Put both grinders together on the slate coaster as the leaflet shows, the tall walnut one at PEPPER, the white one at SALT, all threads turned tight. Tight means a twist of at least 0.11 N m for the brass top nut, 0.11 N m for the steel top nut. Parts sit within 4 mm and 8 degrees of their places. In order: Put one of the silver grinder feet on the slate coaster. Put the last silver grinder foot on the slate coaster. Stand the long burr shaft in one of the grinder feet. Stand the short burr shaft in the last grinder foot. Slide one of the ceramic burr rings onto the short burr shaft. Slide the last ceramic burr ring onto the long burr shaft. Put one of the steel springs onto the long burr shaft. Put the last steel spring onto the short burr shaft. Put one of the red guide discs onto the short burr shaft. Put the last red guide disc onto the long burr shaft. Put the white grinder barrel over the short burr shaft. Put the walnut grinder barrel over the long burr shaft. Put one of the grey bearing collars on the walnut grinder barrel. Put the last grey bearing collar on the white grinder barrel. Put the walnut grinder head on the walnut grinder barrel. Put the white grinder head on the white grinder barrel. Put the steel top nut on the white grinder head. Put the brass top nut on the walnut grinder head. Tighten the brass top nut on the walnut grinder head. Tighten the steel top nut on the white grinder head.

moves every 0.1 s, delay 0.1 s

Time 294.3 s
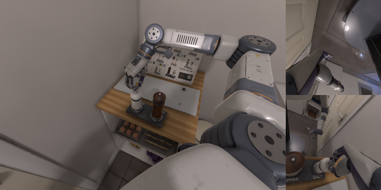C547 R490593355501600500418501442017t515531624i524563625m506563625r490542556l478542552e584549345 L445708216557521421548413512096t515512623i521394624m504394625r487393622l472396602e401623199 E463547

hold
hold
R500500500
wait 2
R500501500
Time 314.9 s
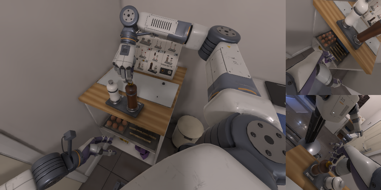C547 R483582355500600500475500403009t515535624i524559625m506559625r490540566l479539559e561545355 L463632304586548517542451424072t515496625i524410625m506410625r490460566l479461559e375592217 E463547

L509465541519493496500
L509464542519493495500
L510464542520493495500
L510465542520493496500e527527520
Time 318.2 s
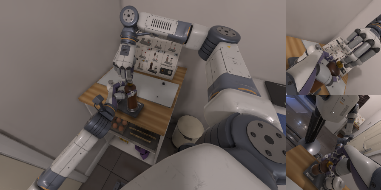C547 R483582355500600500475500403009t515535624i524559625m506559625r490540566l479539559e561545355 L483596355581509557558501418044t516485624i524428625m507424625r490460564l479461557e411618245 E463547

Ll500500498
Lr500500497l500500498
Ll500500498
hold
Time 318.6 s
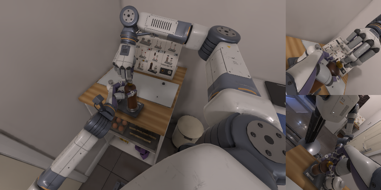C547 R483582355500600500475500403009t515535624i524559625m506559625r490540566l479539559e561545355 L483595355581509557558501418042t515485624i524430625m506425625r491460561l479461554e411618245 E463547

R500502501 Lt501471493r500499498l500499498
R499509502 L501503500
R498516502500504500500 L501505500
R499513502500523500500 L501505501r499499498l500499499
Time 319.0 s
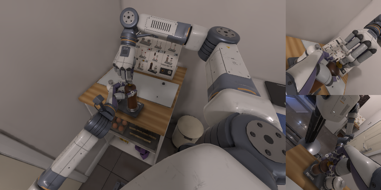C547 R483584355500600500475500403009t515535624i524559625m506558623r490540566l479539559e561546355 L483596355581509557558501418042t515484624i524430625m506425626r491459558l479460552e411618245 E463547

R501511503500544499500t500501500m500504503
R502510504500557499500t501506499i500498500m500503503l500500499e547502482
R502510504500560499500t501511497i499496499m500500502r500500497l500500497e549500478 Lt502473494m500519494r500498499
R502510503500559499500t501512496i499495498m500499501e543501478 L500504501
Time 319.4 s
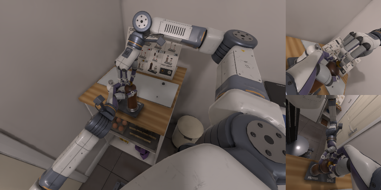C547 R483584355500600501425500434007t515535624i524559625m506557622r490540566l479539559e572547352 L483596356581509557558502418042t515484624i525429626m506425626r490458556l478459551e411619246 E463547

R501510502499555500500r500500497e535501480
R501510502499552500500t500508498m500499502r500500497l501501498e526500484
R501509501499550500500t501509497l501501498e517500489
R501510501499548499500t501510497m500499501r500500497l501501498
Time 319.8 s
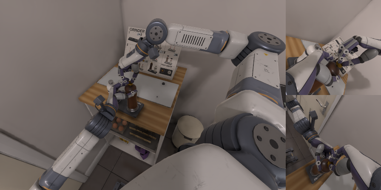C546 R483584355500600500400500504005t515537624i523557624m506557622r490540562l479540556e586546344 L483596356581509557557501418042t515484624i525430626m507425626r490457556l478459551e412619246 E463547

R500510501499548499500t501509497r500500497l500500498
R500510501499548499500l500500498 Lt503472494
R500510500499552499500t501508498m500500502r500501497l500500498
R500509501499554499500i500498500l500501498
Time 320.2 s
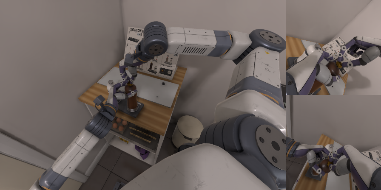C546 R483584355499600500424500565005t515537624i523557624m506556622r491540559l479540553e586545344 L483596356581509557558501418042t515484624i525430626m507425626r490457556l478459551e412619246 E463547

R500504501500541499500
R500497501t501507498r499501499e482488507
R500496501500490499500t501505499i500499500m500501502
R501497501500464500500t500500499i499500500m500501501r499502500
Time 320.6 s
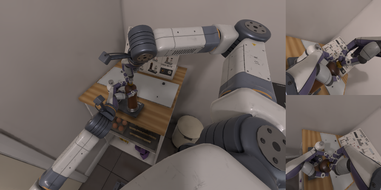C547 R483583354500600500458500591000t516542623i523556625m506557624r490541557l479541551e576540349 L484596355582508557557501418042t516484624i525430626m507425626r490457556l478459551e412619245 E463547

R502499501500451500500t499492502i500503501m500502501r500499509l501498508
R502499502500449501500
R500500502500450501500
R499500502500450501500l500500502
